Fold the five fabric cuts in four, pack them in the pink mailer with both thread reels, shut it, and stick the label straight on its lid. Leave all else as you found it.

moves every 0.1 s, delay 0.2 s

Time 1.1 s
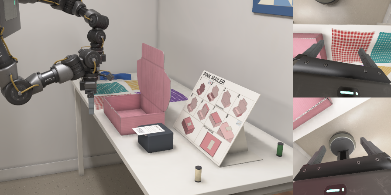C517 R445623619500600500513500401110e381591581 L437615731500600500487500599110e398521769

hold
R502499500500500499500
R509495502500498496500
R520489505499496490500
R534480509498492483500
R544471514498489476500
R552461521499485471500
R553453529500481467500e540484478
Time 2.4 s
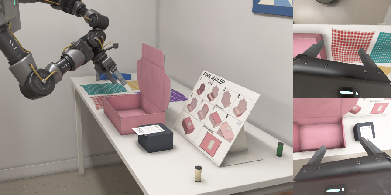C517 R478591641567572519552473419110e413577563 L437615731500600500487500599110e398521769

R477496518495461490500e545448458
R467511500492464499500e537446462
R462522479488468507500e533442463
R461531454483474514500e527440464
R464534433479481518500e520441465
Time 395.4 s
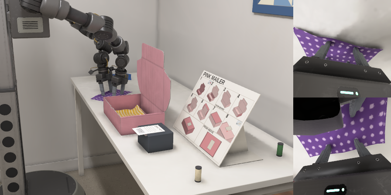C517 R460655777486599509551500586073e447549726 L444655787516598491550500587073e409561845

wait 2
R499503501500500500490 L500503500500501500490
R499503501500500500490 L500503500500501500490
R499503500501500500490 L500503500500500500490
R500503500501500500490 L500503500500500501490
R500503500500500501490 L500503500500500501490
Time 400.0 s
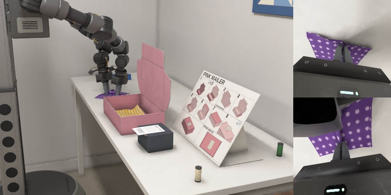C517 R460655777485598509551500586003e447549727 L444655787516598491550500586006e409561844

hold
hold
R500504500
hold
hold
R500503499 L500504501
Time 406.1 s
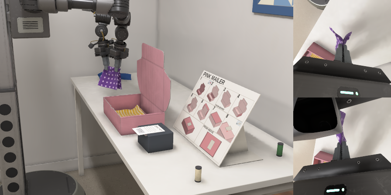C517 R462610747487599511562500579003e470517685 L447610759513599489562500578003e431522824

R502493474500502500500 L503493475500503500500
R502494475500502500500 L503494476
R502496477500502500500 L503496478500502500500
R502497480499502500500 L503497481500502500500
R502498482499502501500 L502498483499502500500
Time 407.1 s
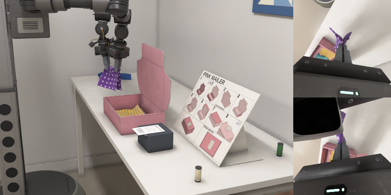C517 R463607729487598511567500575003e470514665 L450607741512599488567501574003e434520807

hold
hold
hold
hold
hold
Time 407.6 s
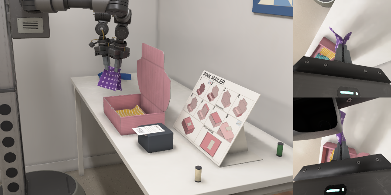C517 R464607729487598511567500574003e470514665 L450607741512599488567501574003e434520806

B500500499
B500500491
B500500478
R500500498 B500500463
L500500497 B500500450
B500500439
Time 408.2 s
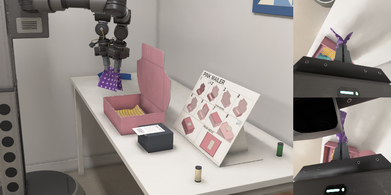C517 R463607719488599512572501569003e466514657 L450607733511598487573501569003e438520800

R499500498 L499500498500501500500 B500500432
L499499499 B500500429
R499499500500501499500 B500500427
B500500430
B500500436
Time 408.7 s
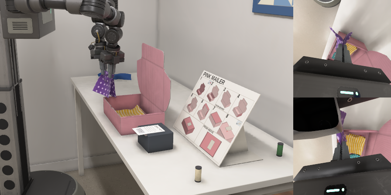C517 R455607688492599515588500547003e443514628 L446606704507598484588501547003e452520774

B500500446
B500500456
R500500502 L500500502 B500500471
R501500503 B500500486
R501500503500499500500 L501500503500500500500
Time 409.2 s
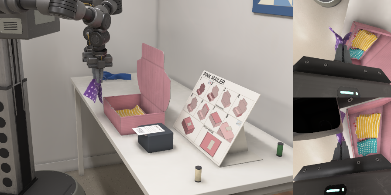C517 R446607669495599516595500532003e421514611 L439606686505599484595501532003e458520752

hold
hold
hold
hold
hold
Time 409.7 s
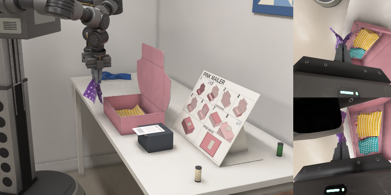C517 R446607670495599516595500533003e420514610 L440607687505599484595501532003e458520751

hold
L500501501
R500501500 L500502500500499500500
R500503499 L500504499
R500505499 L500505499
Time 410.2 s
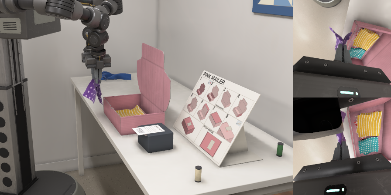C517 R446607670495599516594500533003e420514610 L440607687505599484595501532003e458520751

R500507499 L500507499500500499500
R501509499 L501508499
R501510499 L501510499
R502511498 L501512499
R502513498 L501513498
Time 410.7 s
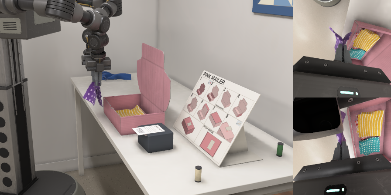C517 R446611669495599516594500533003e420517611 L440611686506598484594500533003e457523751

R502514498 L502514498
R502515498 L503514498
R502515499 L503515499
R503515499 L503515499
R504514500 L503514500
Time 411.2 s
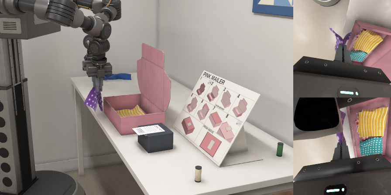C517 R447618668495599516594500533003e420522611 L441618685506599484594500533003e456528750

R504513500 L504513501
R505511501 L506511502
R508508503 L508508503
R511507505 L511507504
R515506506 L515506505
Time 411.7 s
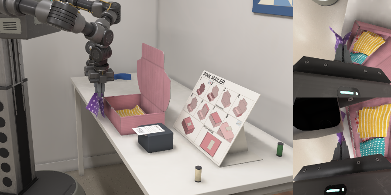C517 R450624669495598516594500533003e422526614 L444624686506598484594500533003e456532751

R518506506 L518506506
R520506507 L519506507e504498508
R519506507 L519506507
R517506506 L518506506
R516507505 L516507506
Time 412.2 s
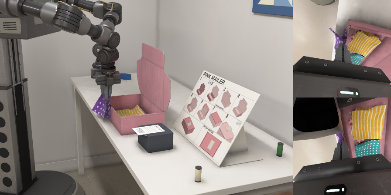C517 R458627672494598516594500533003e426528621 L452627689506598484594500533003e457532754

R515508505 L515508506
R515509506500500499500 L515509506500500499500
R515510505500500498500 L515510505501500498500
R515510505501500498500 L515510505
R514509505501500498500 L514509505500500498500
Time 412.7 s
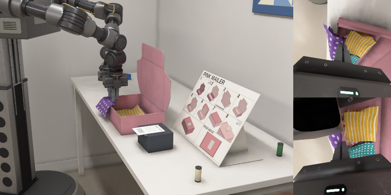C517 R467632674496599517594499533003e429531629 L461632692507599484594498533003e458534757

R514509505 L514509505500500498500
R515509505500501498500 L514510505501501498500
R515509506500501498500 L515510505501501498500
R515509505501500497500 L515509505501500498500
R515509505 L515508505500500498500
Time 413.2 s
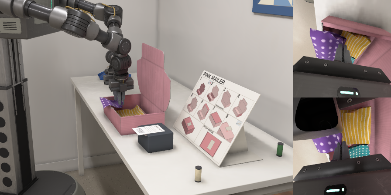C517 R474636677498598518595496532003e431535636 L468636694510598485595496532003e457537757

R515509505501500497500 L514509506500500497500
R515509506 L514509506501500497500
R515509506501500497500 L515509506501500497500
R515508506501500497500 L515508505501500498500
R515508505501500497500 L515508505501500498500
